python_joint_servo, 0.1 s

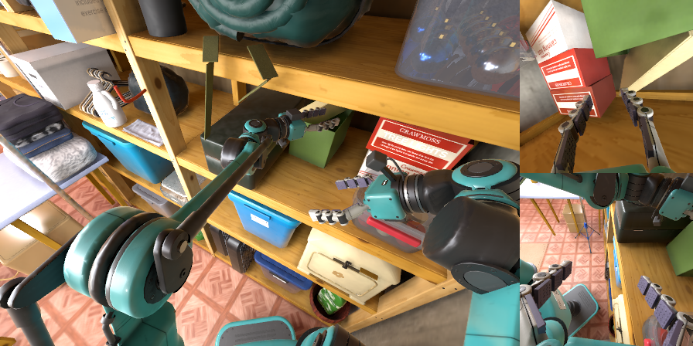R joints 45 -35 80 48 92 97, 317 -195 232, 50 55 -67, 66 -74 -11, 116. L joints -25 24 110 86 46 -89, 613 -296 259, 32 -95 -5, 95 32 2, 56. Torso joints 272. Camera 53 -11 619, 68 -8 -73, -12 -99 0
right.servo_j([0.780, -0.607, 1.400, 0.835, 1.598, 1.695])
right.gripper.move(0.116)
left.servo_j([-0.435, 0.415, 1.912, 1.505, 0.811, -1.545])
left.gripper.move(0.056)
torso.move(0.272)

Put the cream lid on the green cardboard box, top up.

left.servo_j([-0.431, 0.466, 1.861, 1.548, 0.850, -1.791])
